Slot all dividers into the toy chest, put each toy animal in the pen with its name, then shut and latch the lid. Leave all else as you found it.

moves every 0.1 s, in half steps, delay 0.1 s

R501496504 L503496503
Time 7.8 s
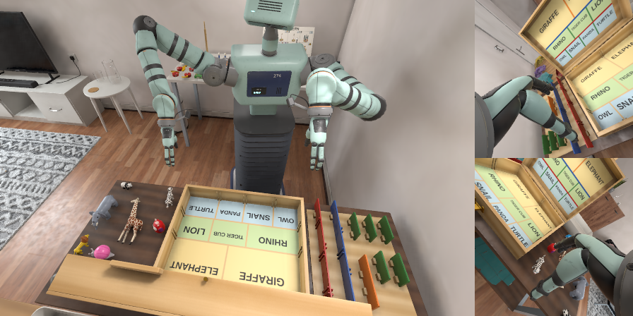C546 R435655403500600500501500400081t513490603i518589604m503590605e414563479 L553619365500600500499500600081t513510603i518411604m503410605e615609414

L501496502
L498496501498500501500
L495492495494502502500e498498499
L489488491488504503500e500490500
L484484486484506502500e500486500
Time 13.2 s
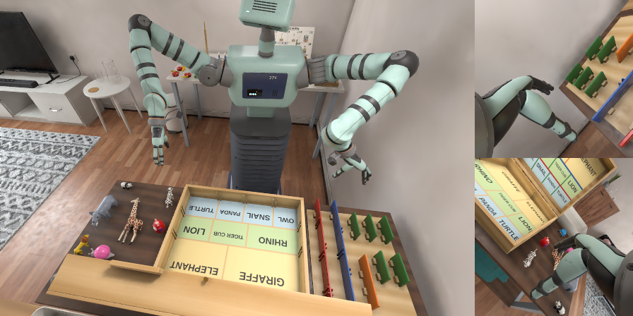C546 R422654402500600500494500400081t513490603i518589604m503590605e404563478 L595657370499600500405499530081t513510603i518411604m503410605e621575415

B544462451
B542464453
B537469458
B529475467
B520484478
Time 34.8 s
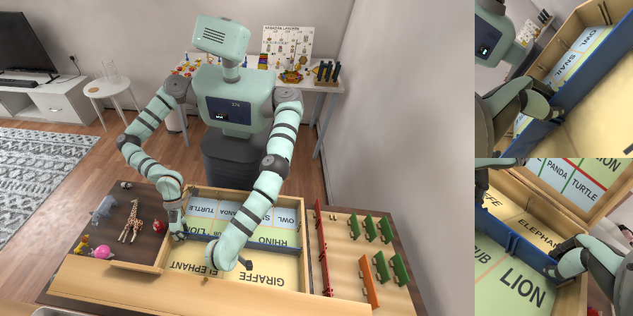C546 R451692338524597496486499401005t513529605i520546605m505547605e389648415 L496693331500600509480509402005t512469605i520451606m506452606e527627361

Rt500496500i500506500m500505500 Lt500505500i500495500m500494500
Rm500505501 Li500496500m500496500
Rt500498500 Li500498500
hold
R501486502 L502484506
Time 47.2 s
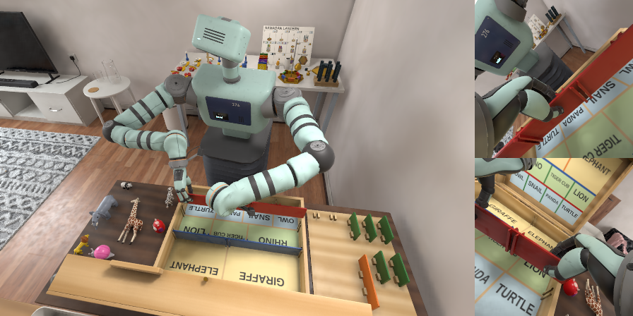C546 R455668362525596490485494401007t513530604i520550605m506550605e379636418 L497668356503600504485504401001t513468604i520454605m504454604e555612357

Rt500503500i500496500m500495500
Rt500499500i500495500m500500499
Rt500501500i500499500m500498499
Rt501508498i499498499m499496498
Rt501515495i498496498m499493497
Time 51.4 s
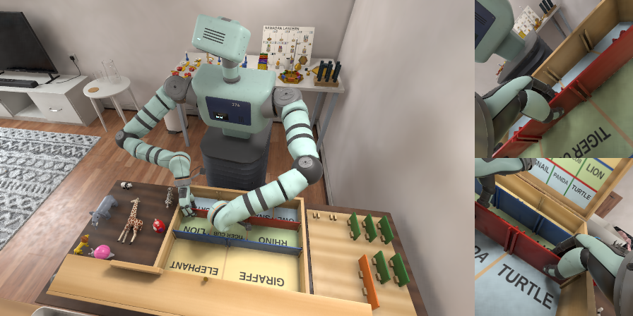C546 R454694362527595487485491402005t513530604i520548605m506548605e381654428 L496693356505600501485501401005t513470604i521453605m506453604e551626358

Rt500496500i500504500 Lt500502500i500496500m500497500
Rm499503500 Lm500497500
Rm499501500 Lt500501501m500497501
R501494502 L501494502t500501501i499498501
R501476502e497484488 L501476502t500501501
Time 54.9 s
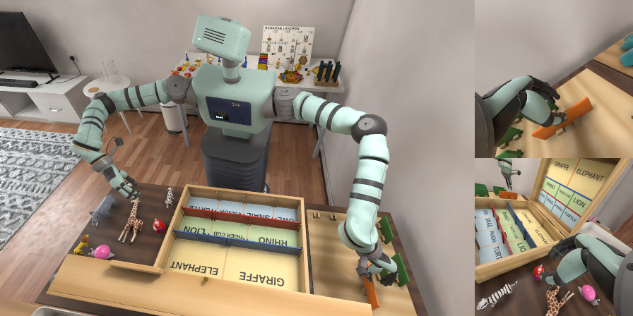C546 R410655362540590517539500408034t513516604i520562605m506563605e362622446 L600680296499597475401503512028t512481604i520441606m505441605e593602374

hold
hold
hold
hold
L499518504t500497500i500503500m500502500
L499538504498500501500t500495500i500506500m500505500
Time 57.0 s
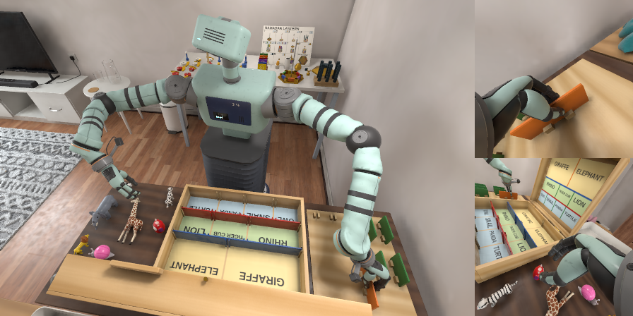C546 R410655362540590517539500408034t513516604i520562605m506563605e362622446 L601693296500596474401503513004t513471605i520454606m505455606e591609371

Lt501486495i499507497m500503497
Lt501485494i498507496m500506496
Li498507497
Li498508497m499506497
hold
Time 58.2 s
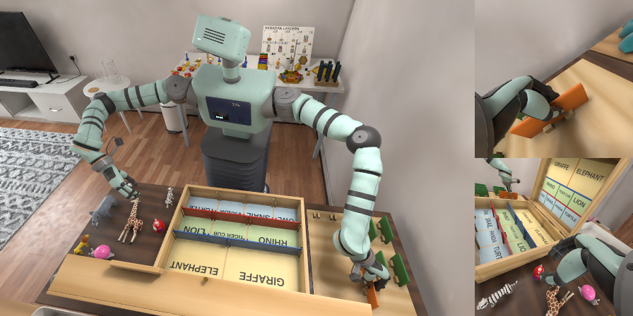C546 R410655362540590517539500408034t513516604i520562605m506563605e362622446 L601692296500596474401503513001t513468604i521455605m505454605e591609371

hold
L501476502
L501452502
L501434504
L495420505
L479414506
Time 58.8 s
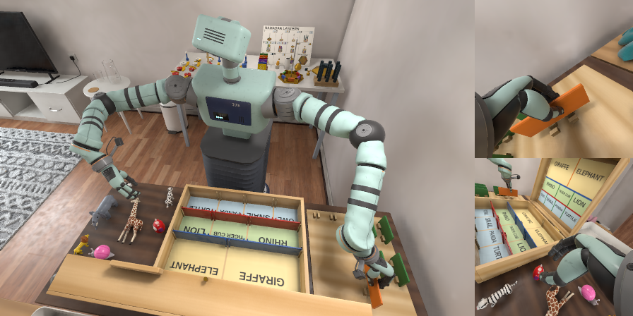C546 R410655362540590517539500408034t513516604i520562605m506563605e362622446 L601686296500596474401503513001t512468604i521455605m505454605e593604373

L456420506
L424448511500500500500
L400478514
L390494515
L390498515e443488466
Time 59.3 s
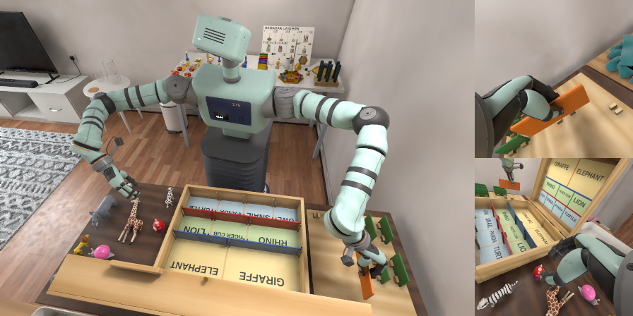C546 R410655362540590517539500408034t513516604i520562605m506563605e362622446 L585668298500596473401503514001t512469604i521455605m505454605e591595374

L392498516t503486495
L390496517498500501500
L390496517
L392498516501502502500
L394498516
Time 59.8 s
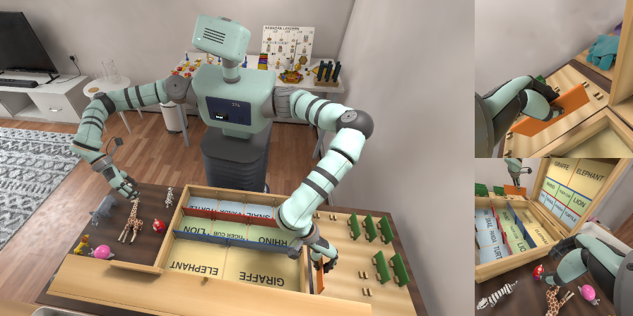C546 R410655362540590517539500408034t513516604i520562605m506563605e362622446 L554668302500596472401504513001t513469604i521455605m505454605e575592366

L394496516
L392496516498500501500
L392498516
L394496516
L394496516
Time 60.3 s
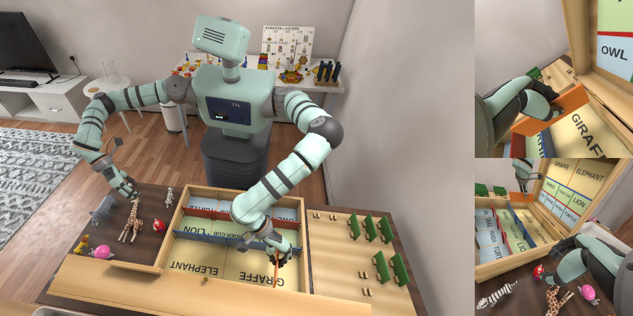C546 R409655362540590517539500408034t513516604i520562605m506563605e362622446 L524668305500596472401504514001t513469604i521455605m505454605e554593360

L394498516
L396498515498502501500
L402496515
L415500514
R502496501 L444512510
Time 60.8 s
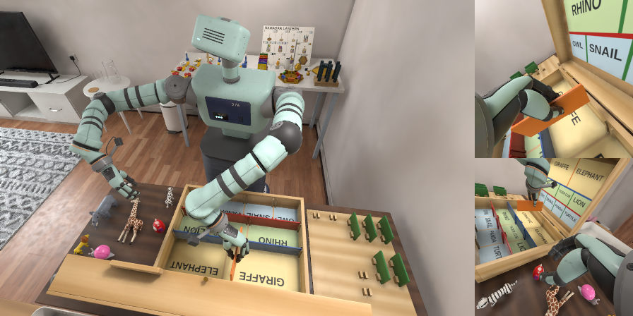C546 R409655362540590517539500408034t513516604i520562605m506563605e362622446 L494668309500596471401504514001t513469604i521455605m505454605e529598361

L474522505
L493516504
L501502502
hold
hold
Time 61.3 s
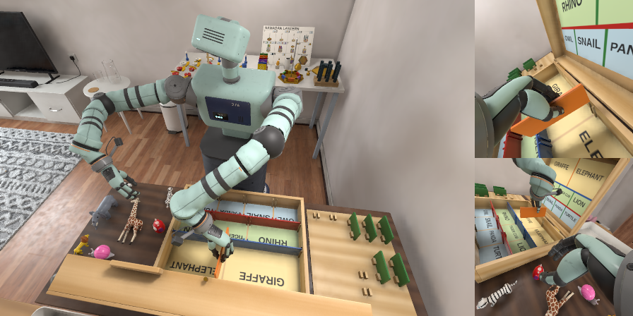C546 R409655362540590517539500408034t513516604i520562605m506563605e362622446 L486672310499596471401504514001t513469604i521455605m505454605e521602363

hold
hold
L505498503
L507498502
hold
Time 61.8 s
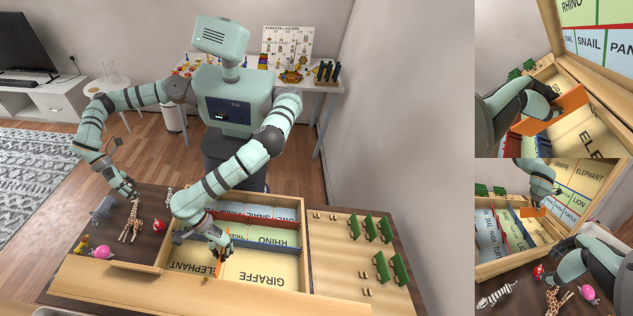C546 R409655362540590517539500408034t513516604i520562605m506563605e362622446 L486672310499596471401504515001t513469604i521455605m505454605e521602363

hold
hold
L504500501501494504500
L506504498502490508500
L506508500504492507500
L506512500504494505500
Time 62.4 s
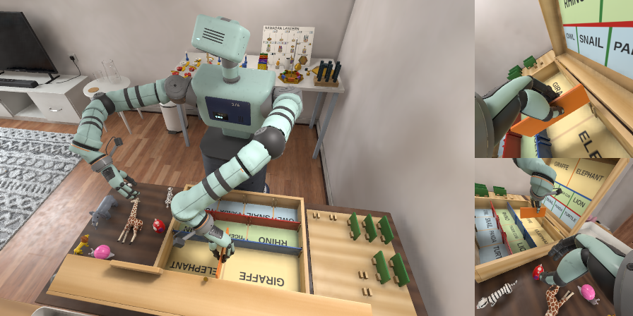C546 R409655362540590517539500408034t513516604i520562605m506563605e362622446 L486673310498596472401501511001t513469604i521455605m505454605e521603363

L504512499
L502510499
L501506498
L501502498
L502504499
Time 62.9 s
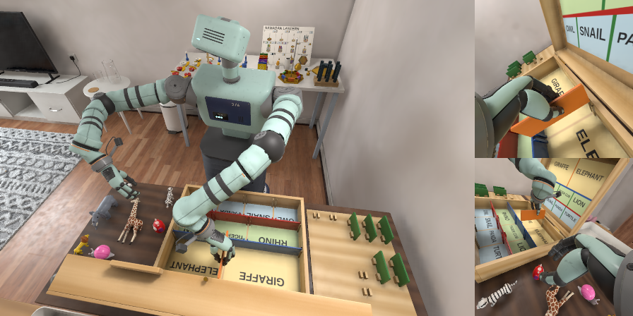C546 R409655362540590517539500408034t513516604i520562605m506563605e362622446 L486676309496596473400498508001t513469604i521455605m505454605e521606362

L502506501
L503504503
L503504503
L504510501502500499500
L504516501506498500500
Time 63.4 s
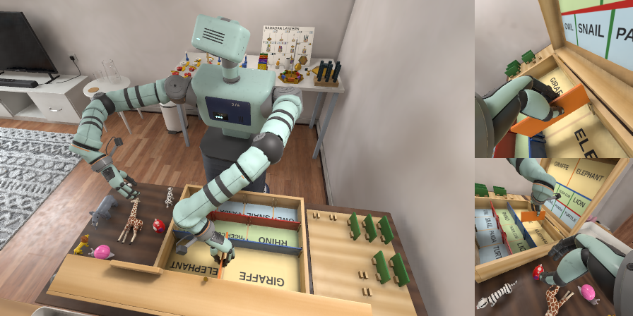C546 R409655362540590517539500408034t513516604i520562605m506563605e362622446 L486678309496596473400498508001t513469604i521455605m505454605e521608362

L502526501
L502536501500500500500
L503540503
L503538503
L505530503
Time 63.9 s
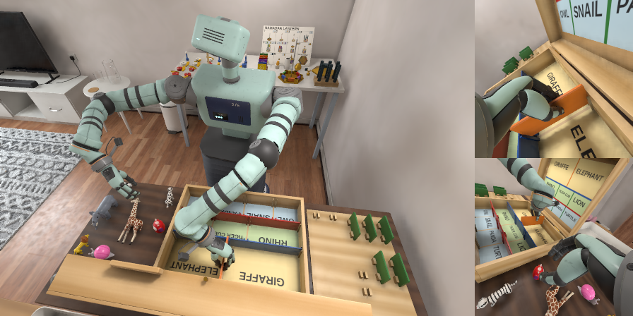C546 R409655362540590517539500408034t513516604i520562605m506563605e362622446 L486687309497597476400499507001t513469604i521456605m505454605e518615363

L505522503
L504510501
hold
hold
hold
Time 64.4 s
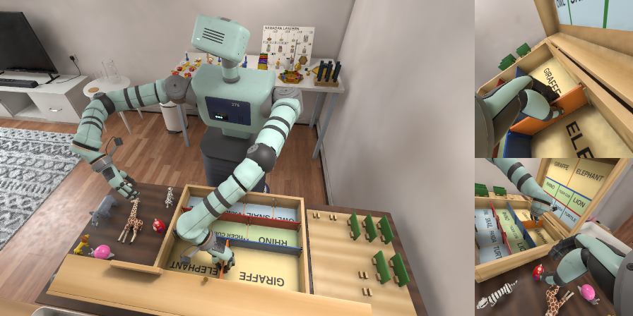C546 R409655362540590517539499408034t513516604i520562605m506563605e362622446 L486693309497597476400499507001t513469604i521456605m505454605e517619364

Lt501493498i499503499m500503499
Lt500499500i500500501m500501500
Lt500501500i500499500m500499500
Lt500501500i500498500m500498500
Lt500501500i500497500m500497500
Lt500502500i500497500m500497500
Lt501504499i500494499m500495500
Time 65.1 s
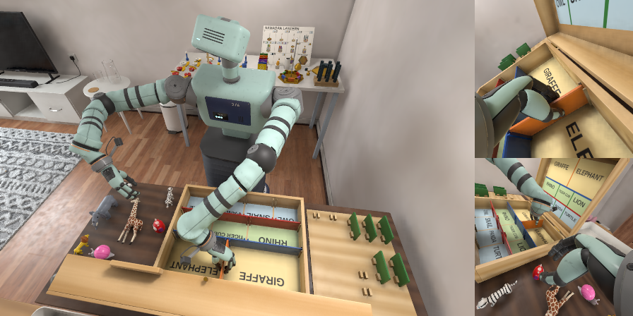C546 R409655362540590517539500408034t513516604i520562605m506563605e362622446 L486693309497597476400499507007t512472605i521453606m505452605e517620364

hold
Lt500501500i500495500
hold
L503484503m500499500
L503464503
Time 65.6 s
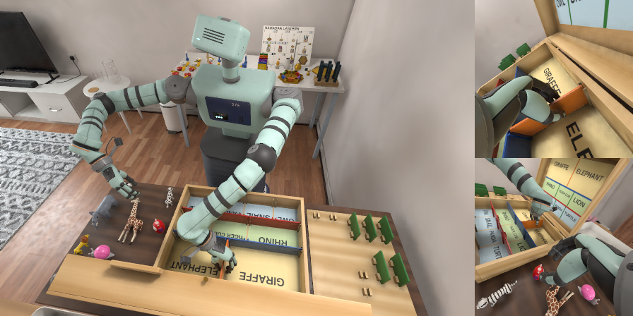C546 R409655362540590517539500408034t513516604i520562605m506563605e362622446 L486693309497597476400499507015t512475605i521447605m505447605e517620364

L505444503t500505500i500495500m500494500
L505430503t500507500i500494500m500493500
L528434503502500499500e530458489
L565450502504500499500
L592468501506502498500
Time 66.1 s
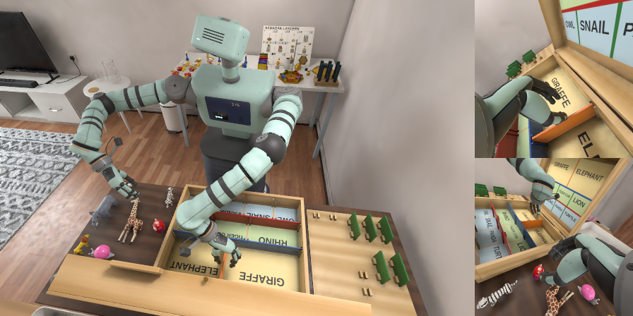C546 R409655362540590517539499408034t513516604i520562605m506563605e362622446 L490678309497597476400499508027t512481605i521441605m505441605e522608362

L608486500508502498500
L613496501508500498500
L611498504508500498500
L611498504506502498500
L611498502506502498500
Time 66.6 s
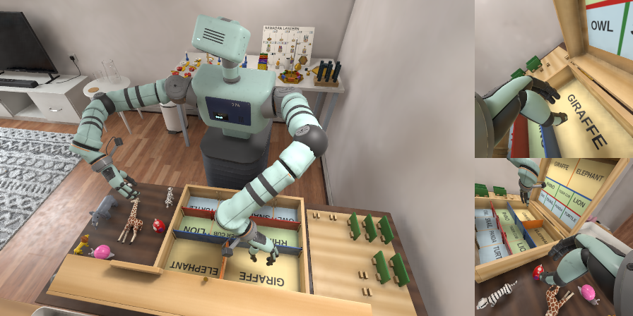C546 R409655362540590517539500408034t513516604i520562605m506563605e362622446 L516675309498598481400499509028t512481605i521441605m505440605e548599359

L611498502507500496500
L613498501507500496500
L611496502506502498500
L611496504506500498500
L609496504506500498500
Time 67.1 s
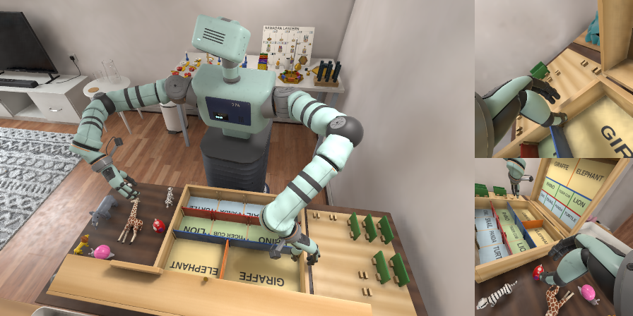C546 R409655362540590517539500408034t513516604i520562605m506563605e362622446 L550675310499599487401501511028t512481605i521441605m505440605e570595363

L609498502506502498500
L609498502505502496500
L609496502505500496500
L609496502505500496500
L609496502506502498500
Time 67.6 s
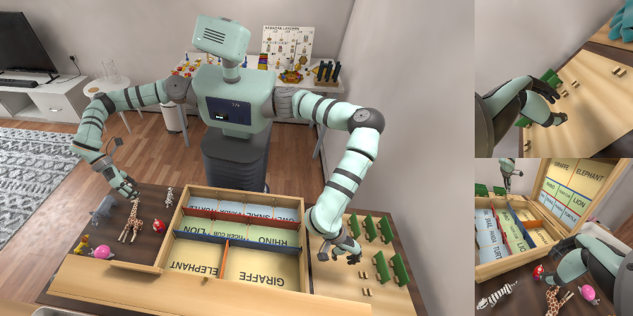C546 R410655362540590517539500408034t513516604i520562605m506563605e362622446 L578675310501600492401502512028t512481605i521441605m505440605e588594372

L609496502506502498500
L609498502505502496500
L601502503505502496500
L590510501
L565520502501500498500
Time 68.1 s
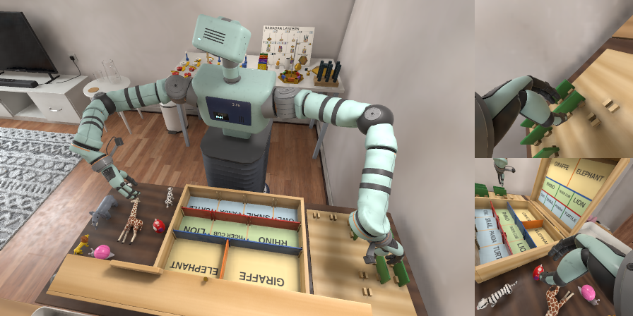C546 R410655362540590517539500408034t513516604i520562605m506563605e362622446 L610676310502600499401503514028t512481605i521441605m505440605e598597379

L534530503501500498500
L511526503
L503510503
hold
L499496502
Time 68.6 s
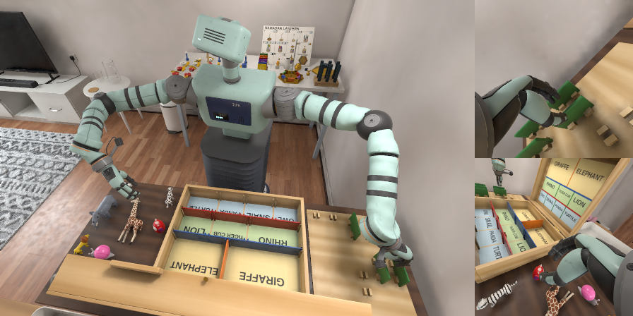C546 R410655362540590517539500408034t513516604i520562605m506563605e362622446 L617682310503600500401503514028t512481605i521441605m505440605e599601379

hold
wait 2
L496496501
hold
L497496503
hold
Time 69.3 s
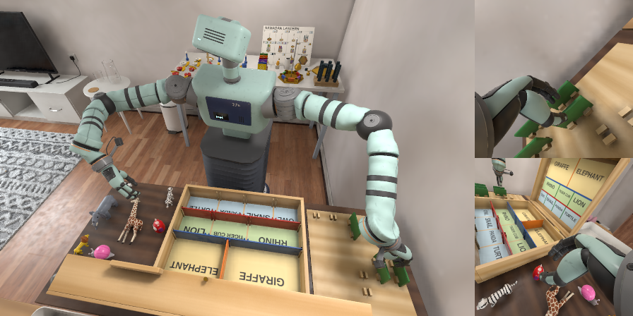C546 R410655362540590517539500408034t513516604i520562605m506563605e362622446 L617682310503600500401503514028t512481605i521441605m505440605e599601379

hold
L501510502t500496500i499502500m500502500
L501524502t500494500i499505500m500505500
L501530502t500494500i500505500
L501532504i500504500m500505500
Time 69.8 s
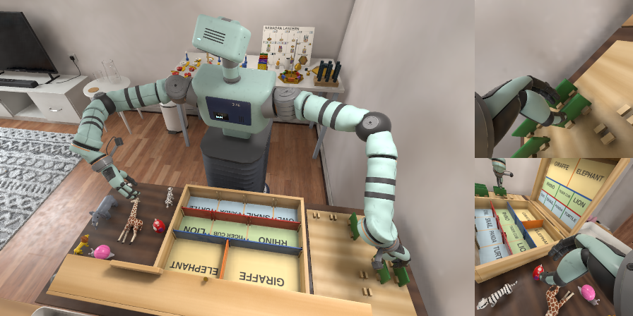C546 R410655362540590517539500408034t513516604i520562605m506563605e362622446 L617685310504600500401503514023t512478605i520443605m505442605e598602378

L499528504t501496499m500501500
L499520502499500502500t500499500m500502500
L499510504
hold
hold
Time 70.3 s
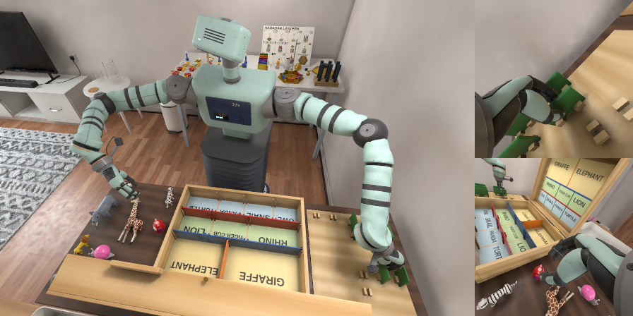C546 R410655362540590517539500408034t513516604i520562605m506563605e362622446 L617693310502600500401502514015t513474604i520447605m505447605e597606376

L501496502t500497500i500503500m500502500
Lt500495500i500505500m500505500
Lt500495500i500505500
Lt500495500i500505500m500505500
Lt500495500i500505500m500505500
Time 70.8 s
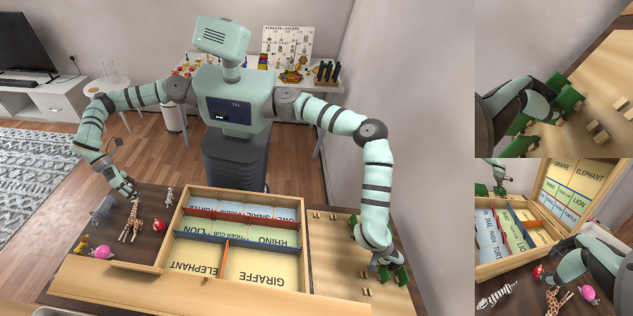C546 R410655362540590517539500408034t513516604i520562605m506563605e362622446 L617693310502600500401502514006t513470605i520451605m505451605e597606376

Li500506500m500505500
Lt500497499i500502499m500501499
Lt501491497i499503498m500502498
Lt501487495i498504497m499503497
Lt501487495m499505498
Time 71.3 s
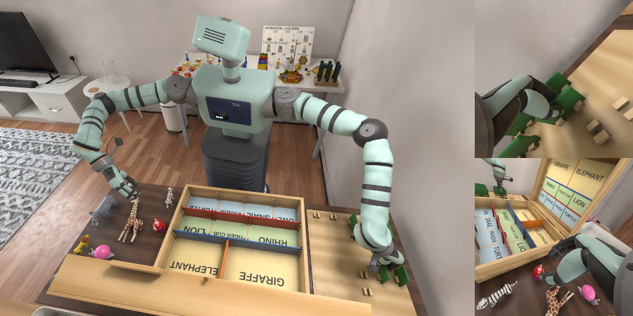C546 R410655362540590517539500408034t513516604i520562605m506563605e362622446 L617693310502600500401502514002t513468605i520454606m506453605e597606376

Li499507498m499506498
Li499507498
Lm500506497
Lt502488496
hold
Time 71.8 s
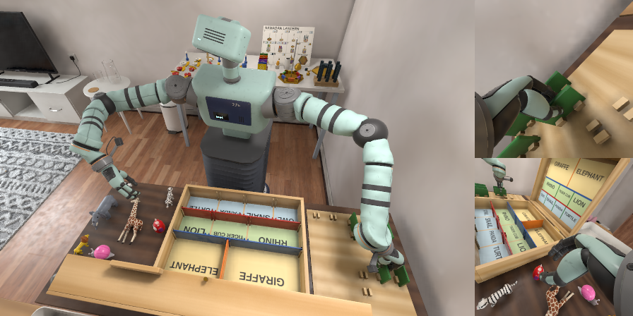C546 R410655362540590517539500408034t513516604i520562605m506563605e362622446 L617693310502600500401502514001t512468604i520454606m505454605e597606376

L499494502
L499476502
L501454502
L501434502
L497422503
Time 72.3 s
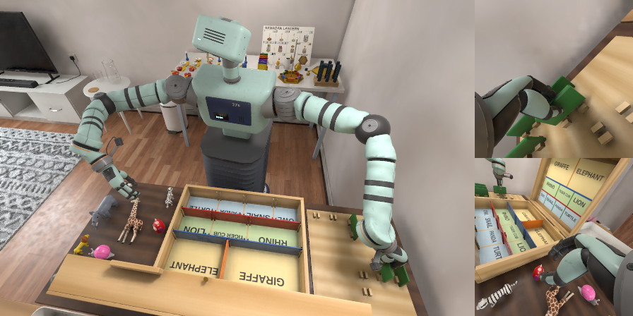C546 R410655362540590517539500408034t513516604i520562605m506563605e362622446 L617688310503600500401503514002t513468605i520454606m505454605e598604377

L479414508
L458416514
L429446520498500499500
L406478527
L396494530498500501500
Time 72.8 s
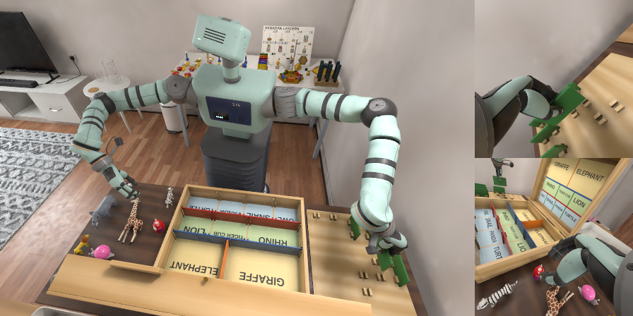C546 R410655362540590517539500408034t513516604i520562605m506563605e362622446 L605668314503600497401503514002t513468605i520454606m505454605e601594383

L392498531
L392498531498500501500
L392498531498500501500
L392498531499500502500
L392498531499500502500
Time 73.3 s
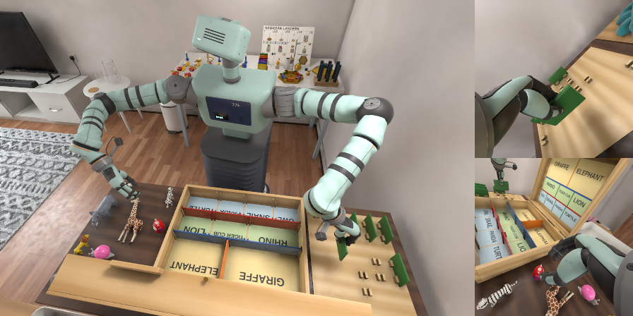C546 R410655362540590517539500408034t513516604i520562605m506563605e362622446 L576668321503600495401504515002t513468605i520454606m505454605e595591379

L392498531498500501500e439488461
L394498530496500501500
L394498530
L395500532498500501500
L394498530
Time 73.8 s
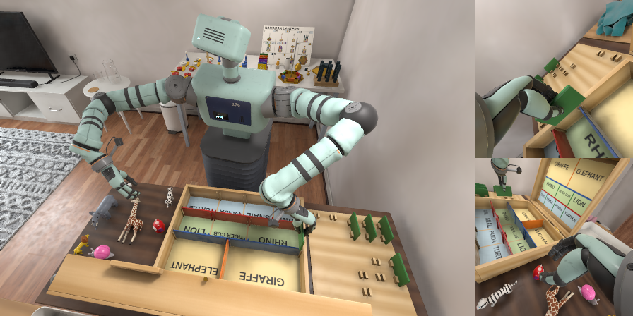C546 R409655362540590517539500408034t513516604i520562605m506563605e362622446 L546668329503600492401504515002t513468605i520454606m505454605e579588369

L394498530499500502500
L394498530497500503500
L397498531
L399498531498500501500
L396498530496500501500
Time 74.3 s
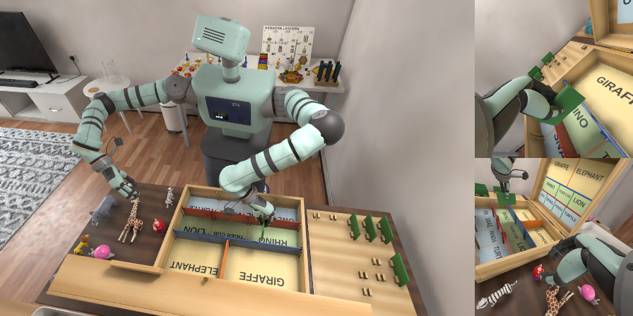C546 R409655362540590517539500408034t513516604i520562605m506563605e362622446 L516668337503599489401504515002t513468605i520454606m505454605e556589362

L396498530
L398498529497500503500
L398496529497502503500
L401496530496502501500e409520517
L406500529e414528520
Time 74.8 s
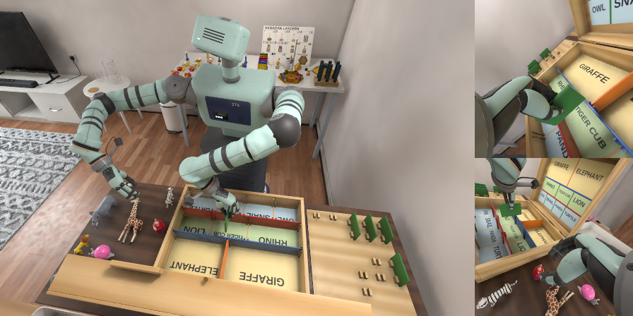C546 R409655362540590517539500408034t513516604i520562605m506563605e362622446 L487668345502599486401505515002t513468605i520454606m505454605e530592363

L421504522497500503500e427524523
L452516514
L483528507
L501520502
L504504501
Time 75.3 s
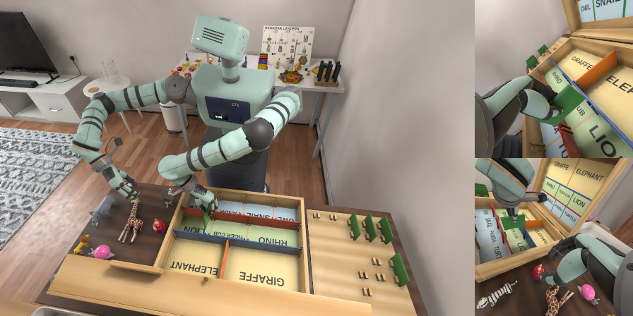C546 R409655362540590517539500408034t513516604i520562605m506563605e362622446 L472673349502599485401504514002t513468605i520454606m505454605e513599367

hold
hold
hold
hold
L504498501
L506498500
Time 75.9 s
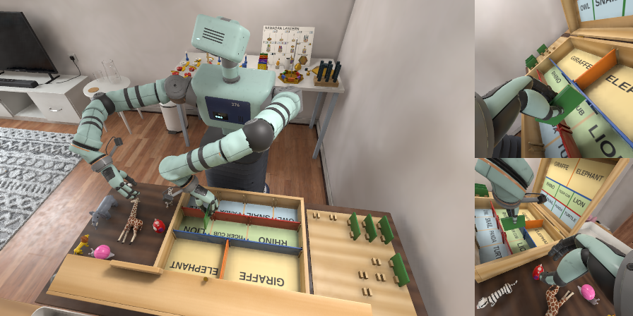C546 R409655362540590517539500408034t513516604i520562605m506563605e362622446 L472673349501599484401504515002t513468605i520454606m505454605e514599367

hold
hold
hold
L504504501499500504500
L506512500500502506500
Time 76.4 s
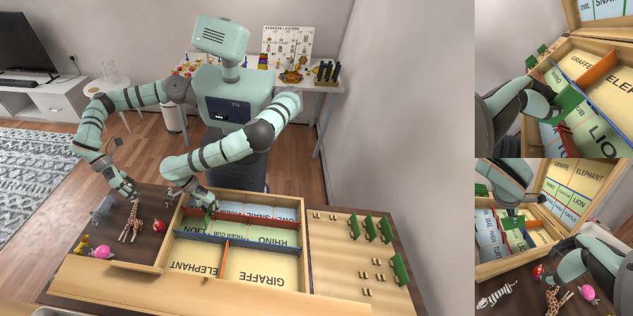C546 R409655362540590517539500408034t513516604i520562605m506563605e362622446 L473673349501599484401503515002t513468605i520454606m505454605e514599367

L506516500i498507497m500505498
L502514501
L501510504
L504506505
L502502501506500500500
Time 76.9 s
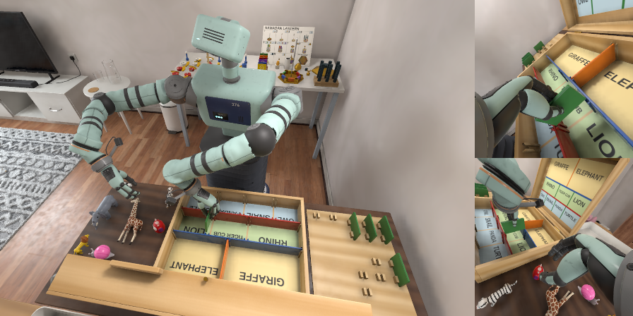C546 R409655362540590517539500408034t513516604i520562605m506563605e362622446 L473678349499599484401501515002t513468605i520454605m506454605e515602365

L503502497512500499500
L503504495514500498500
L500504494516500498500
L500508494512500499500
L503514495508500500500
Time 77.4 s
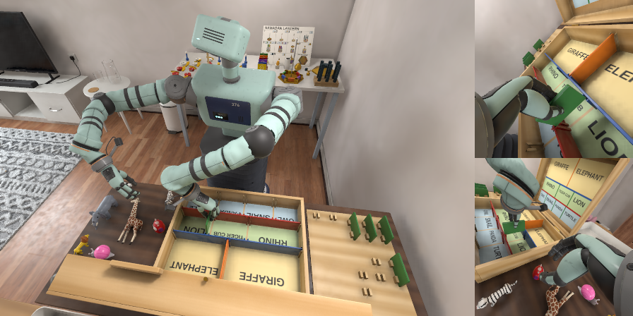C546 R409655362540590517539500408034t513516604i520562605m506563605e362622446 L473679348500600495401501515002t513468605i520454605m506454605e514604365

L504524499
L502534501
L502540501
L502538501
L504530501
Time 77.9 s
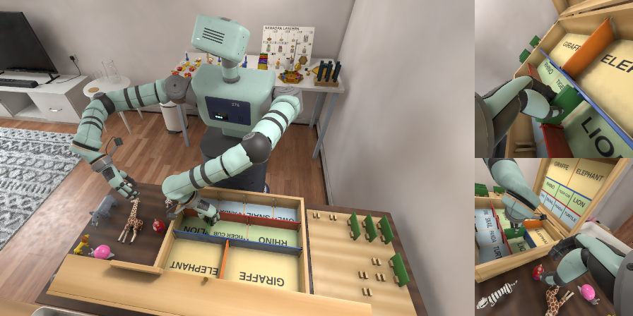C546 R409655362540590517539500408034t513516604i520562605m506563605e362622446 L472689347501600499401501515002t513468605i520454605m506454605e513611366

L504520501
L504510501
hold
hold
Lt500493498i500503499m500502499
